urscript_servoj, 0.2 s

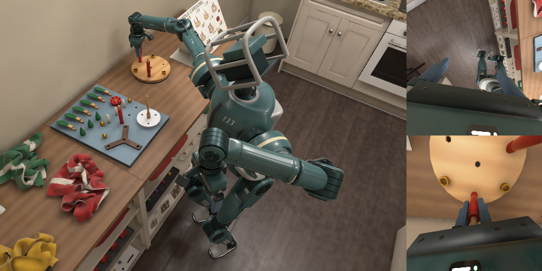R joints 61 98 -83 46 -72 78 164, 190 -786 87, -1 0 -100, 61 79 0, 19. L joints -5 133 38 98 -41 106 -147, 333 303 449, 0 0 -100, 0 -100 0, 110. Torso joints 427. Base. Camera 581 668 1232, -32 -54 -78, -90 43 8
servoj([1.0591, 1.7076, -1.4430, 0.8073, -1.2578, 1.3540, 2.8648]) # right
rq_move(211) # right
servoj([-0.0947, 2.3246, 0.6629, 1.7159, -0.7139, 1.8437, -2.5680]) # left
rq_move(0) # left
set_torso([0.427])
set_base([0.000, 0.000, 0.0000])

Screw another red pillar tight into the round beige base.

servoj([1.0579, 1.7132, -1.4438, 0.8181, -1.2569, 1.3517, 2.8737]) # right
rq_move(255) # right
servoj([-0.0942, 2.3235, 0.6624, 1.7163, -0.7144, 1.8440, -2.5683]) # left
set_base([0.000, 0.000, 0.0001])
